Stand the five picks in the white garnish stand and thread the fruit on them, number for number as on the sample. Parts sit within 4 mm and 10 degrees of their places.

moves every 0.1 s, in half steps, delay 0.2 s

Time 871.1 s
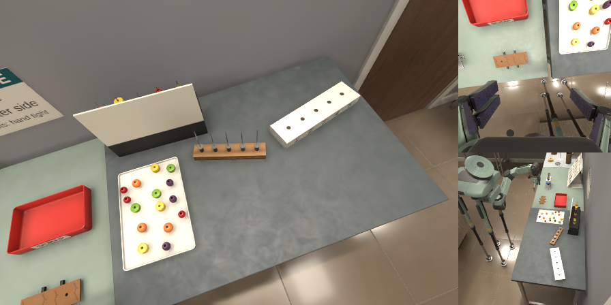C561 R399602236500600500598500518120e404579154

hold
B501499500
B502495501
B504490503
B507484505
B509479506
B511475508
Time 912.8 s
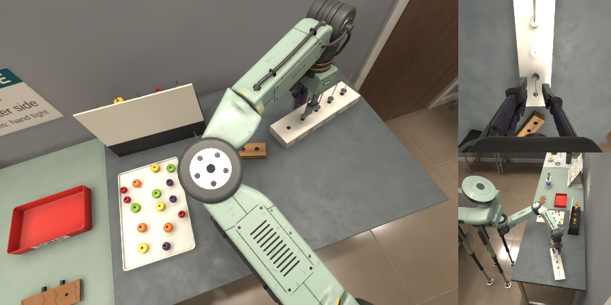C561 R542628358500600500553500415028e487580287

R398486471500510500500e453504443
R398490471500510500500e456504441
R395488471498510501500e461506444
R398488471498510501500e466506447
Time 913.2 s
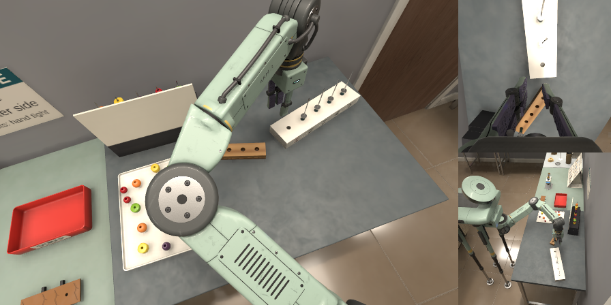C561 R522622352500600500547500412028e478579275

R398488471500510500500e469506448
R398488471500508500500e472506451
R395488471498508501500e477506457
R395488471498508501500e480506457
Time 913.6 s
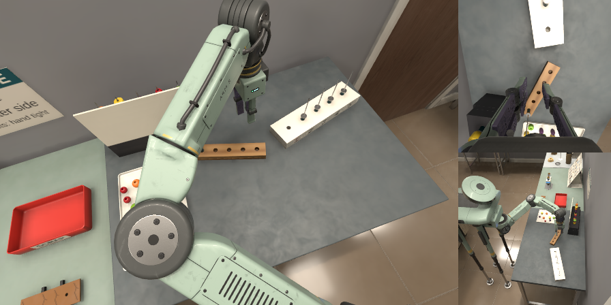C561 R500619346500600501540500408028e470580264

R399490472498508501500e484506462
R406492472500508500500e485506466
R424500477e488506473
R449508485
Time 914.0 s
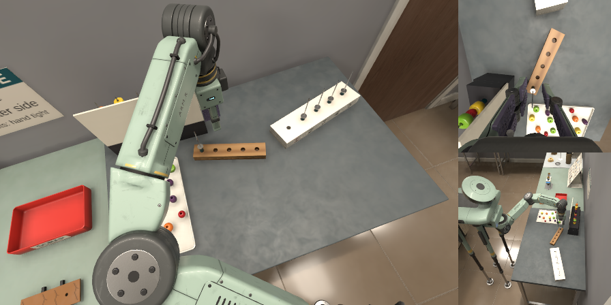C561 R479617340500600500535500406028e465581254

R478510495500502503500
R493506498
R499502498
hold
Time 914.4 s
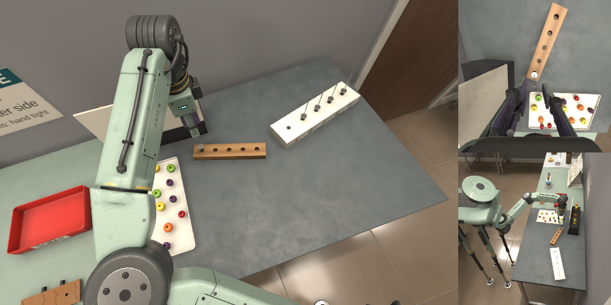C561 R467617337500600500532500405028e463583250

hold
hold
R500514500
R500532500
R498562501
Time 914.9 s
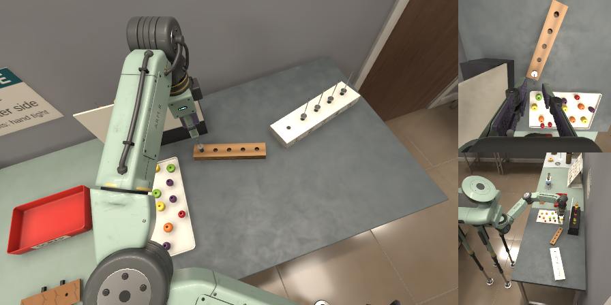C561 R467618336500600500532500405028e463583250

R500582503e487536490
R500582500
R502570499
R500552500
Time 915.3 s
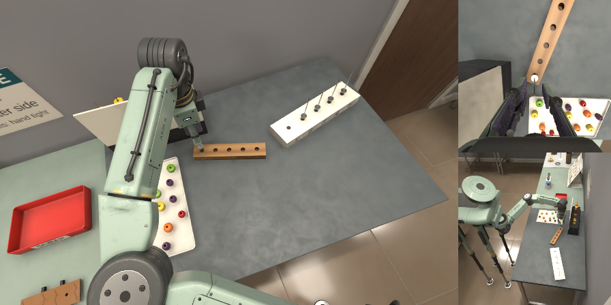C561 R467629337499600500532500405028e461589249

R500538500
R500518500
hold
R500500500
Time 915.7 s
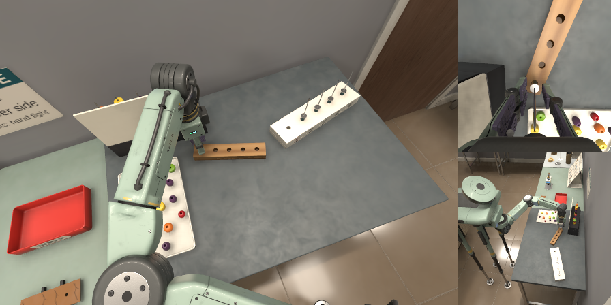C561 R467641337499600500532500405028e459595248

hold
R500500500500500500484
hold
hold
hold
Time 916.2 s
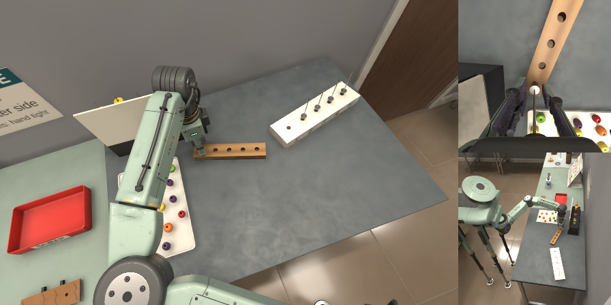C561 R467642337499600500532500405027e459596248

hold
hold
R500498500
R500486500
R501472502e504480499
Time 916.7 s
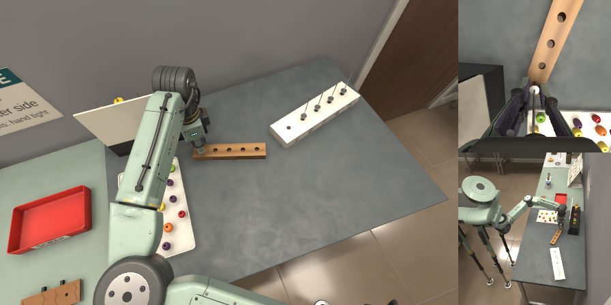C561 R467642337499600500532500405016e459596248

R513468503
R526472507500498500500
R556480514500494500500
R582484517499492498500e513482528
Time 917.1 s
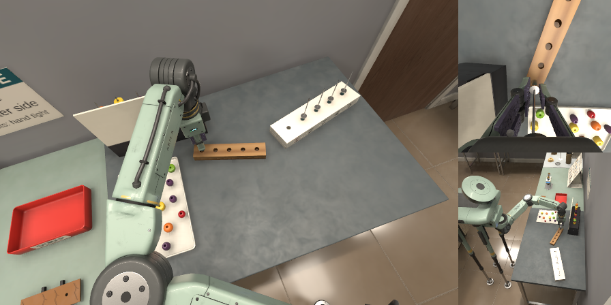C561 R469637337499600500532500405016e460593248

R598488520500490500500
R603490524500488500500
R603494524500488500500e521488547
R603494524500488497500e525484549
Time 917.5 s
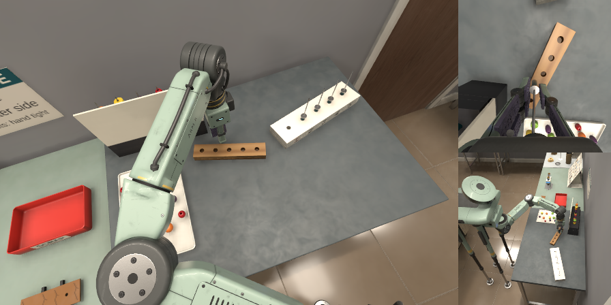C561 R486634341499600500538501408016e462589254

R606494524500488497500e528484549
R603494524500488500500e532486554
R602496522500488500500e535486554
R604498522502488499500e539488556
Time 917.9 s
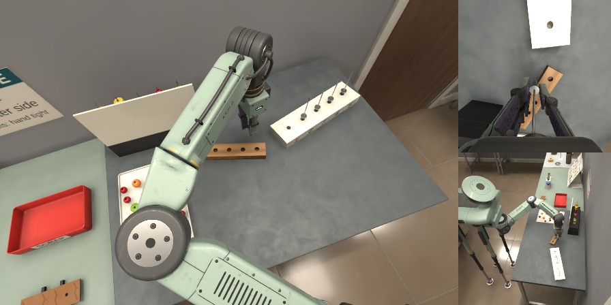C561 R507632346500600500546500411016e468586264

R596500522502490499500e539490553
R586502519499492498500e538492549
R557508512
R532512507502498499500
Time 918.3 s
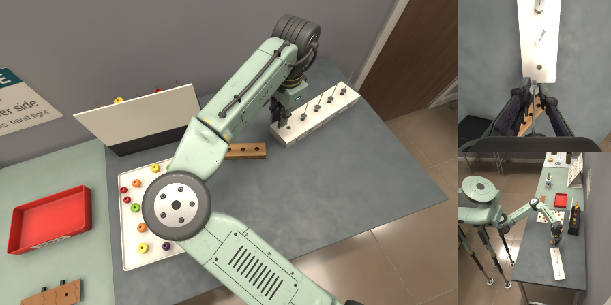C561 R528632350499600500553500415016e476583276

R510510502
hold
hold
hold
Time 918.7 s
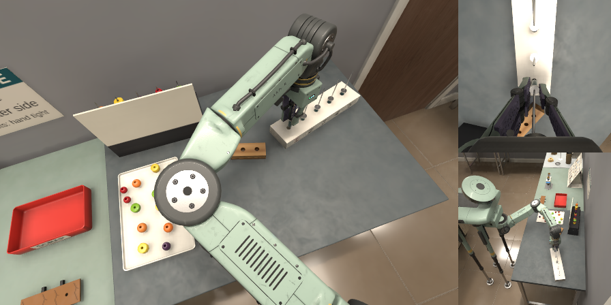C561 R534634352500600500555500416016e479584281

hold
R500502500
R497506500
R497510500
R497510500
R500512500
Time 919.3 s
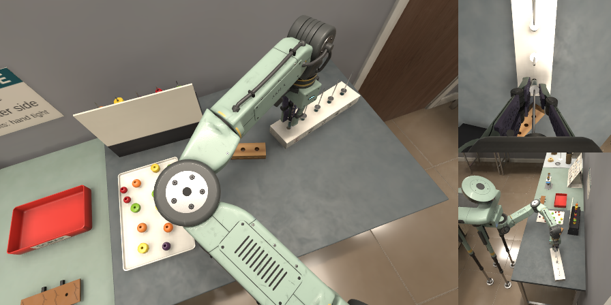C561 R534635352500600500555500416016e479584281

R500512500
R500512500
R500512500
R500512500
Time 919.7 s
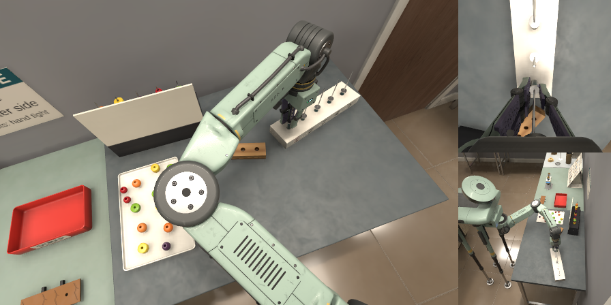C561 R534637352500600500554500416016e478585281

R500512500
R500512500
R500512500
R500510500
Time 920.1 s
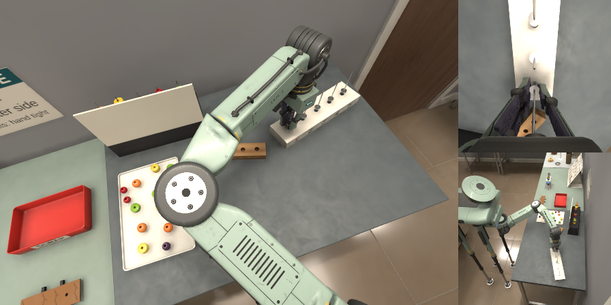C561 R534640352500600500554500416016e478587281

R500506500
hold
hold
R500500500500500500518
hold
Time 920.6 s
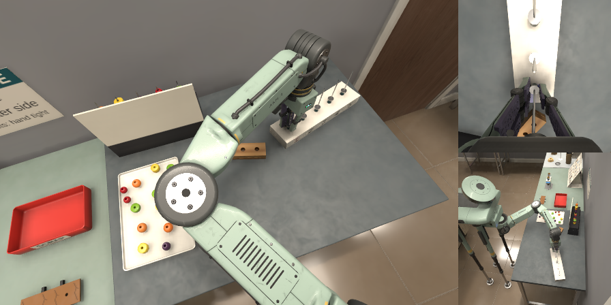C561 R534641352500600500555500416016e478588281

hold
hold
hold
hold
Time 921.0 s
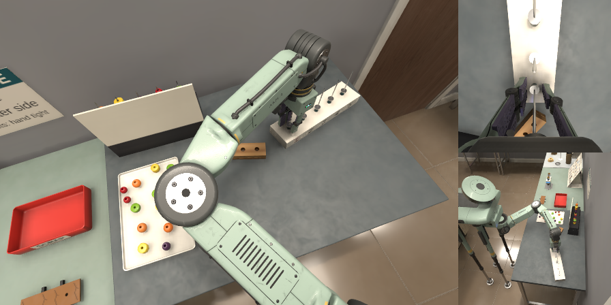C561 R534641352500600500555500416033e478588281

R500494500
R500480500e506482498
R488474489
R467478473
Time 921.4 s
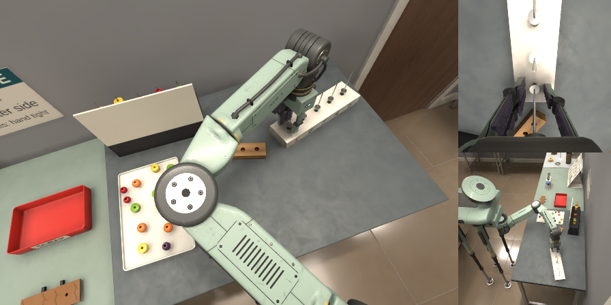C561 R534641352500600500555500416034e478588281

R440486453500502500500
R422492438500506500500e449498420
R411494428497506500500
R410496426497506500500
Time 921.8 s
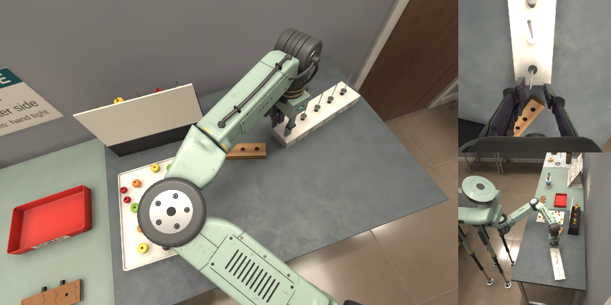C561 R525636345500600501554501416034e474585274

R410498426499506498500e456512401
R409498425500508500500e462514399
R410498426498508501500e469514401
R409500425498508501500e476516400
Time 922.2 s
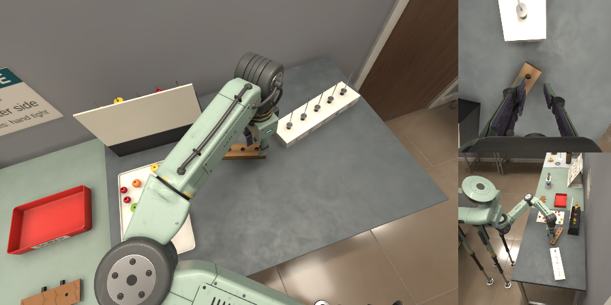C561 R507636329500600501550500413034e463587254

R410500426498506501500e483518402
R409500425498508501500e491514401
R410500426497508500500e502488399
R409500425497508500500e509486401
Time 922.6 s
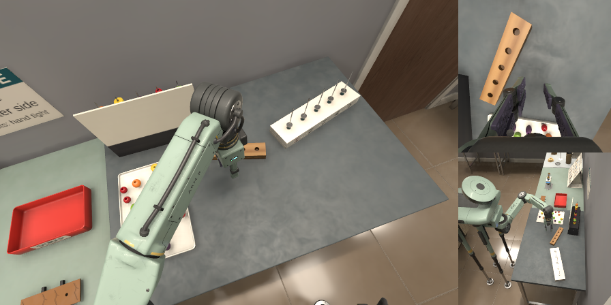C561 R488635314500600501545501411034e458591232

R410500426498508501500e510502409
R410502426500508500500e509520417
R410502426500506500500e517502421
R410502426498506501500e525482424
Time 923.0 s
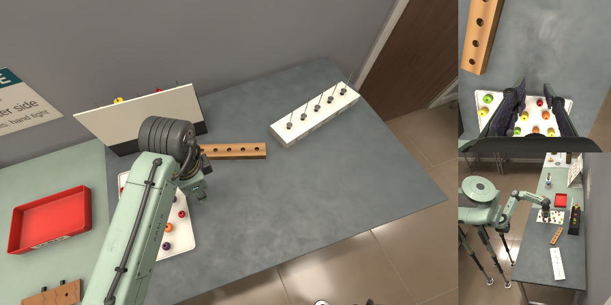C561 R469635298500600500539500408034e459591212

R409502425498506501500e523492434
R409504428498506501500e518510443
R409510428500506500500e516520448
R413514430498506501500e514520457
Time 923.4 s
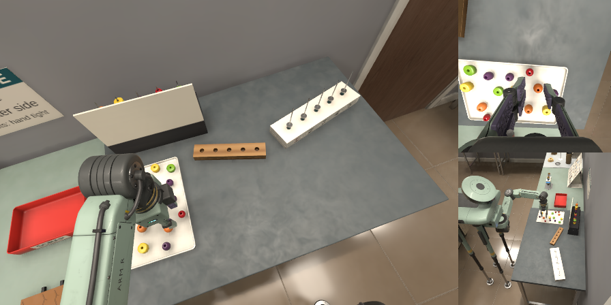C561 R450636282500600500535500406034e463590196

R430516441498504501500e510520468
R455520462e508514478
R477518482
R491508495
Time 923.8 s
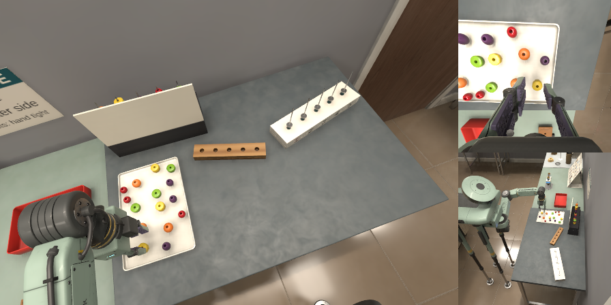C561 R434639269501600500531500405034e466595187

hold
R500500500
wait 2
R503510500
R504522499
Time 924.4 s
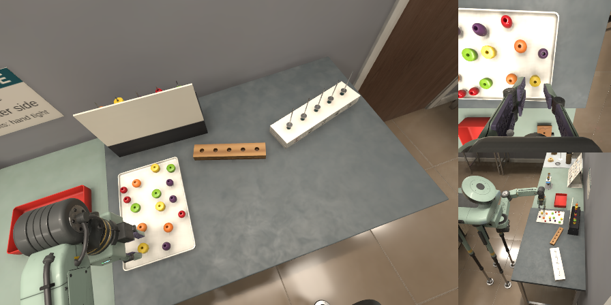C561 R432641267500600500531500405034e466596186

R504534499
R503538500
R500534500
R500524500
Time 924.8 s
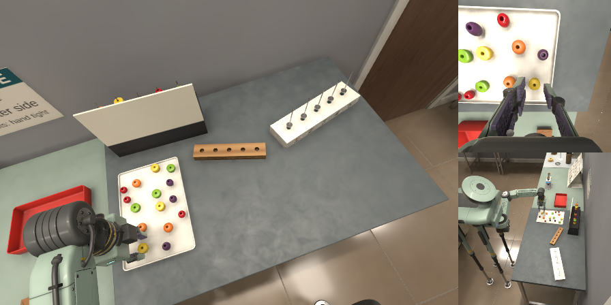C561 R432645267500600500532500405034e466598185

R500512500
hold
hold
R500500500500500500486
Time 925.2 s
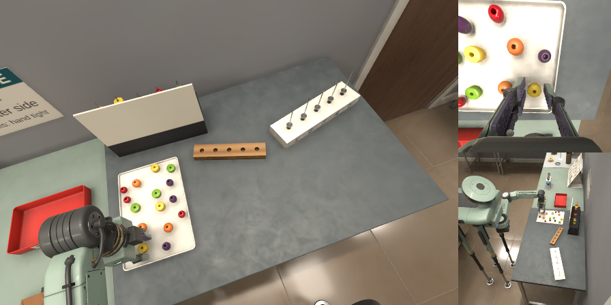C561 R432650267500600500532500405034e466601184

hold
hold
hold
hold
hold
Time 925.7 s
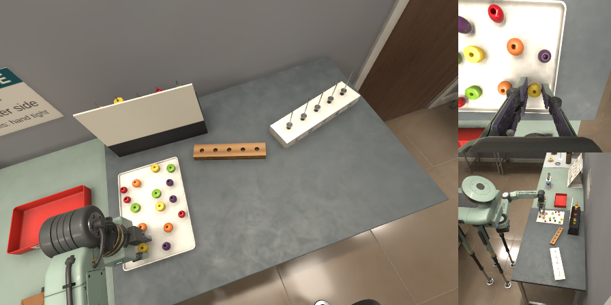C561 R432650267500600500532500405023e466601184

R500498500
R500486500e501486502
R503474503e503480500
R520466517e499478508
R541466534500498500500e494482518
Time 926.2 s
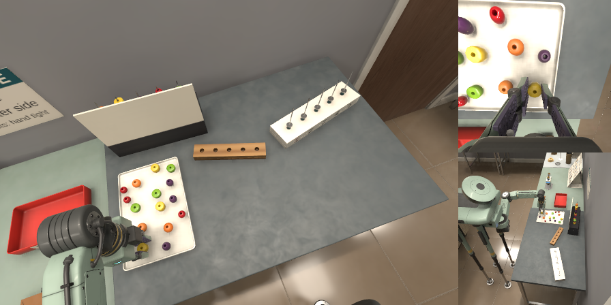C561 R432648267500600500532500405023e466601185

R561466551500496500500e490476529
R575468562500496500500e488472539
R583470569500496500500e486472548
R586470572500494500500e485472554
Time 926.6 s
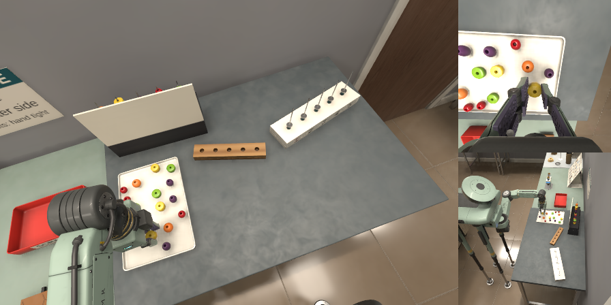C561 R442641275500600500533500406023e465596188

R584472570502494499500e487470560
R582472567500494497500e490468563
R583470569500494497500e491468567
R584470570500492500500e495466575
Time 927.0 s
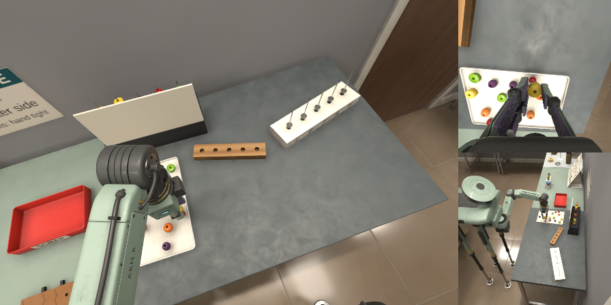C561 R459635290499600500537500407023e462589199

R584472570500492500500e499464577
R583472569502494499500e503466578
R583470569502494499500e507466580
R583472569502492499500e512468583
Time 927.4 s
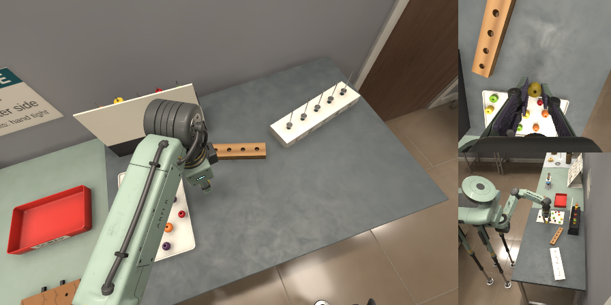C561 R477629305500600500542500409023e461582215

R583472569500492500500e510486593
R586470569500494500500e509500599
R582472567502494499500e518492594
R583472569502492499500e530478589
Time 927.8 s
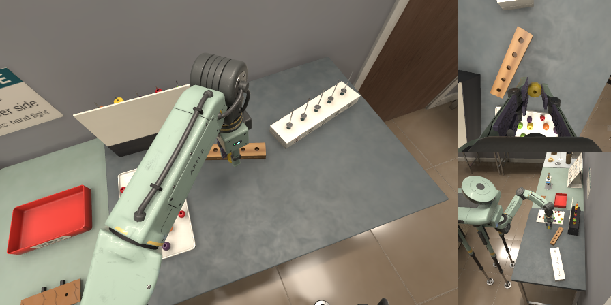C561 R495623319499600499546500411023e463576233

R583472569e533490595
R584470570502494499500e535504601
R580472568502494499500e544498593
R582472567500494500500e556484586
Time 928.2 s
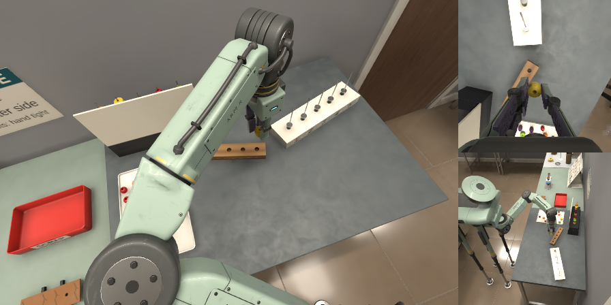C561 R512617333500600499550500414023e469573254

R582474567501496502500e561480579
R574480561503496500500e556486568
R551494543e541494546
R529504525e523500528
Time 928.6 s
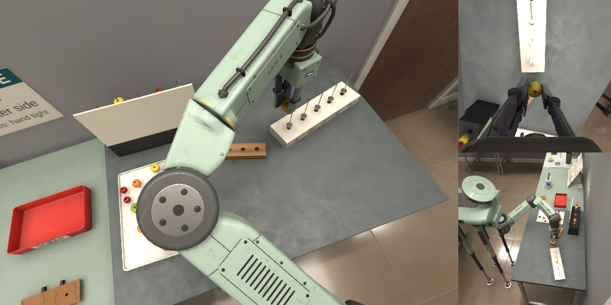C561 R529611348500600499554500416023e480571273

R510506509e508500509
hold
hold
hold
